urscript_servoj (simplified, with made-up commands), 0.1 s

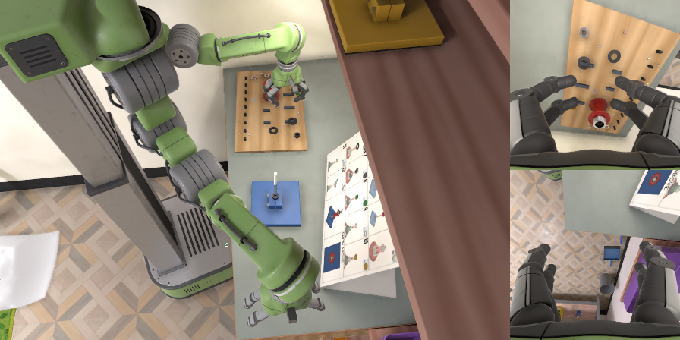R joints 75 -7 81 44 108 161 44, 193 -622 262, 0 0 -100, 98 -18 0, 126, tips 18 -74 147, 18 74 147, -18 74 147, -18 -74 147. L joints -25 -5 62 44 46 -128 61, 490 10 131, -1 1 -100, -99 15 2, 51, tips 18 34 135, 18 -33 134, -18 -32 134, -18 31 133. Torso joints 801. Base. Camera 110 -768 1062, 16 51 -85, 92 -38 -5
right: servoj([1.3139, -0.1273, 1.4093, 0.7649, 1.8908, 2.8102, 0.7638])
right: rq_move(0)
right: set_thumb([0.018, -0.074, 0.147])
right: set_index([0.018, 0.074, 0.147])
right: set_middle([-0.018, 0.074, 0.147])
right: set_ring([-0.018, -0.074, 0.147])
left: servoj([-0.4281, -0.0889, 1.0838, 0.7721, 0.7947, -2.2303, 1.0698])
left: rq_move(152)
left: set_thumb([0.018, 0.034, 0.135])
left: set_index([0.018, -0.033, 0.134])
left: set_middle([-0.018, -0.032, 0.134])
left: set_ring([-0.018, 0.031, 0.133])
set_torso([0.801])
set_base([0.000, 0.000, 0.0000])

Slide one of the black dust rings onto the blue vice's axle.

right: servoj([1.3158, -0.1288, 1.4108, 0.7644, 1.8912, 2.8105, 0.7621])
left: servoj([-0.4575, 0.0445, 0.8706, 0.7191, 0.6645, -2.0055, 0.9677])
left: rq_move(170)
left: set_thumb([0.018, 0.028, 0.131])
left: set_index([0.018, -0.029, 0.130])
left: set_middle([-0.018, -0.029, 0.130])
left: set_ring([-0.018, 0.028, 0.130])
set_base([0.000, 0.000, 0.0002])
